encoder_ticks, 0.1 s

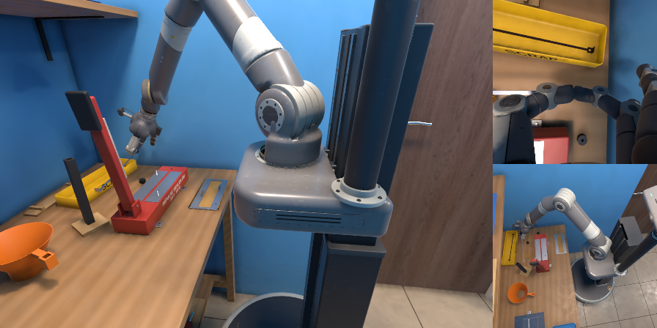R joints 39 38 7 106 43 10 8, 647 -334 127, 51 -14 -85, -2 -99 15, 0, tips 0 -12 157, 30 96 176, 0 7 159, -30 98 176. Torso joints 811. Base. Camera 85 561 511, 11 -90 -43, -99 -12 -1
2496,2486,2129,3249,2536,2161,2139,0,0,-12,157,30,96,176,0,7,159,-30,98,176,811,0,0,2048

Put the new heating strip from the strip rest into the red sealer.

2586,2455,2197,3316,2552,2144,2097,0,0,-3,152,30,96,176,0,-8,150,-30,98,176,811,0,0,2048
